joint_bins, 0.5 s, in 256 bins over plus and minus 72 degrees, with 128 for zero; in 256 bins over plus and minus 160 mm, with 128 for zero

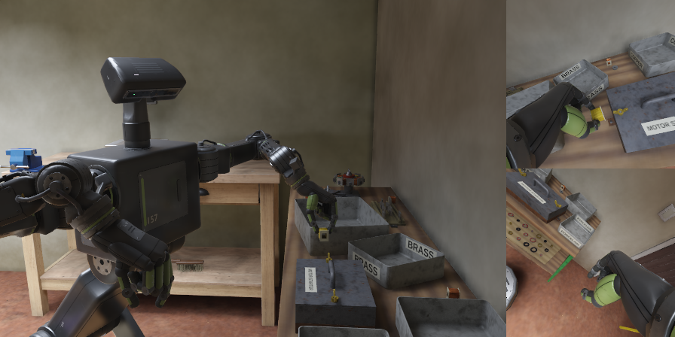R joints 91 95 -68 132 101 -71 10, 338 -310 215, -1 0 -100, 87 50 -1, 13, tips 15 27 124, 15 67 126, 7 43 74, -10 40 66, -21 39 60. L joints 87 93 -85 143 56 -72 98, 378 316 139, 18 -30 -94, -82 -57 2, 10, tips 15 -28 124, 17 -61 125, 6 -45 63, -10 -43 56, -22 -41 51. Torso joints 373. Base. Camera 821 -770 562, -51 83 -21, 85 52 -2

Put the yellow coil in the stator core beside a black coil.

128 128 128 128 128 128 128 35 128 128 128 128 128 128 128 128 128 128 128 128 128 128 128 137 125 142 128 145 114 123 0 128 128 128 128 128 128 128 128 128 128 128 128 128 128 128 128 128 128 128
